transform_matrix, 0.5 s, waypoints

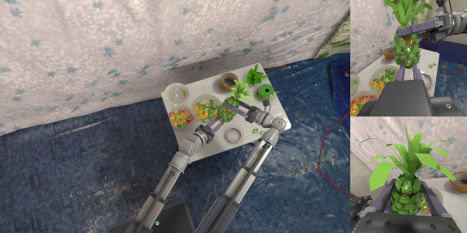R 605 -564 231, 78 60 -19, 39 -70 -60, 69. L 546 -492 184, 40 -83 -39, -88 -47 10, 20. Camera 209 -150 1457, 32 -11 -94, -32 -95 0
right matrix: 0.490 0.389 0.780 0.605 -0.392 -0.701 0.596 -0.564 0.779 -0.598 -0.191 0.231; gripper: 0.069
left matrix: 0.264 -0.879 0.397 0.546 -0.304 -0.467 -0.831 -0.492 0.915 0.099 -0.390 0.184; gripper: 0.020

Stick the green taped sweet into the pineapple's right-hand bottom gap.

right matrix: 0.493 0.386 0.780 0.604 -0.402 -0.694 0.597 -0.563 0.772 -0.608 -0.187 0.232; gripper: 0.029
left matrix: 0.265 -0.879 0.396 0.548 -0.306 -0.467 -0.830 -0.495 0.914 0.099 -0.392 0.184; gripper: 0.014
